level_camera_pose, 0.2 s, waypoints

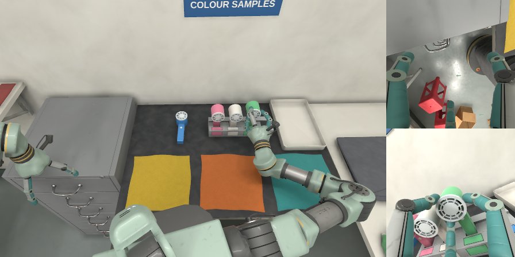R 247 732 671, -5 -8 100, 51 86 10, 50, tips 0 -31 146, 29 17 146, -29 17 146. L -502 717 363, 0 100 0, 96 0 26, 142, tips 0 82 147, 71 -41 147, -71 -41 147. Base. Camera 892, -1 78 63, 100 2 0
R562683418495492600551586510050t500500500i500500500m500500500 L375679341500600500596500526142t500500500i500500500m500500500 B500500500

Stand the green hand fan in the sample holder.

R562687418495492600551586510035t500514495i480489492m521490492
